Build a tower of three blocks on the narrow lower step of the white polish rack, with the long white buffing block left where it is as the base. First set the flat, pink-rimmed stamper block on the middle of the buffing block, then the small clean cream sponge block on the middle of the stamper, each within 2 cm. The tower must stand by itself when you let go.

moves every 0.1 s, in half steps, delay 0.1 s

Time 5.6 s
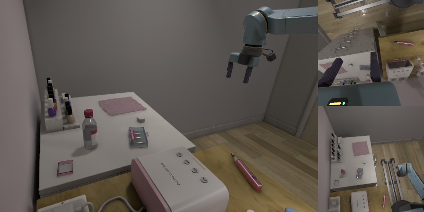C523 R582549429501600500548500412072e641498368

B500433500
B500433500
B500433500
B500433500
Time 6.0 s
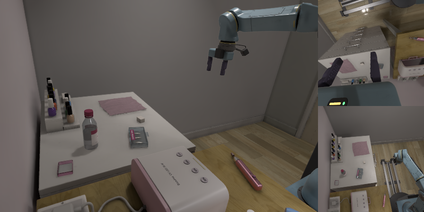C523 R567548455501600500548500412072e627498394

B500437500
B499440500
B499443500
B501448500
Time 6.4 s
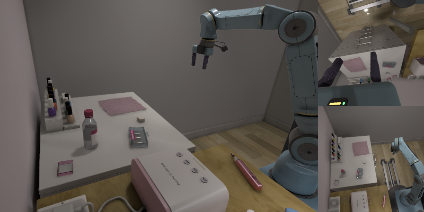C523 R555549480501600500548500412072e613498419

B501454501
B499460501
B499466500
B500474499
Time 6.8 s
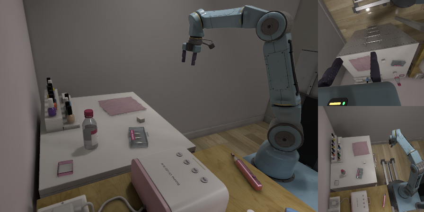C523 R545549498501600500548500412072e603498438

B500482500
B500489500
hold
hold
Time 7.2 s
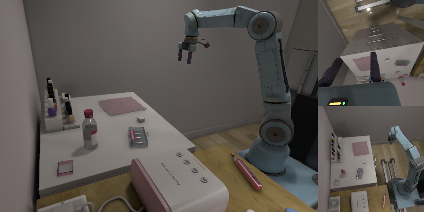C523 R541549504501600500548500412072e599498446

hold
hold
hold
R487504473499500503500
R474510441498502505500
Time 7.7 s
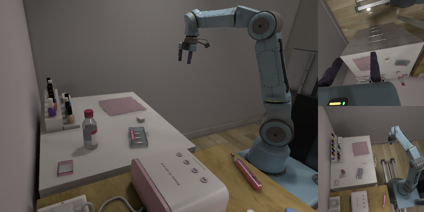C523 R542549503501600500548500412072e599498445

R465512416497502506500
R459514406495502507500
R455514402494502510500
R456514401494502510500
